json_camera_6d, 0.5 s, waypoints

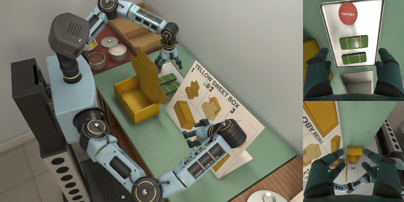R 156 121 1022, -38 11 92, -81 45 -39, 42, tips 19 -30 130, 19 28 130, -19 28 130, -19 -28 130. L 83 -171 1410, 0 65 76, 94 -25 22, 112, tips 19 66 131, 19 -66 131, -19 -66 131, -19 66 131. Base. Camera 1065, 0 -65 -76
{"right": {"position": [0.156, 0.121, 1.022], "rotation": [0.451, 0.888, 0.085, -0.807, 0.447, -0.386], "gripper": 0.042, "thumb": [0.019, -0.030, 0.130], "index": [0.019, 0.028, 0.130], "middle": [-0.019, 0.028, 0.130], "ring": [-0.019, -0.028, 0.130]}, "left": {"position": [0.083, -0.171, 1.410], "rotation": [-0.338, -0.712, 0.616, 0.941, -0.254, 0.223], "gripper": 0.112, "thumb": [0.019, 0.066, 0.131], "index": [0.019, -0.066, 0.131], "middle": [-0.019, -0.066, 0.131], "ring": [-0.019, 0.066, 0.131]}, "base": [0.000, 0.000, 0.000]}

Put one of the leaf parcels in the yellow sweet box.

{"right": {"position": [0.156, 0.121, 1.022], "rotation": [0.451, 0.888, 0.085, -0.807, 0.447, -0.386], "gripper": 0.050, "thumb": [0.019, -0.033, 0.130], "index": [0.019, 0.033, 0.131], "middle": [-0.019, 0.033, 0.131], "ring": [-0.019, -0.033, 0.131]}, "left": {"position": [0.084, -0.163, 1.436], "rotation": [-0.452, -0.675, 0.583, 0.892, -0.340, 0.299], "gripper": 0.112, "thumb": [0.019, 0.066, 0.131], "index": [0.019, -0.066, 0.131], "middle": [-0.019, -0.066, 0.131], "ring": [-0.019, 0.066, 0.131]}, "base": [0.000, 0.000, 0.000]}
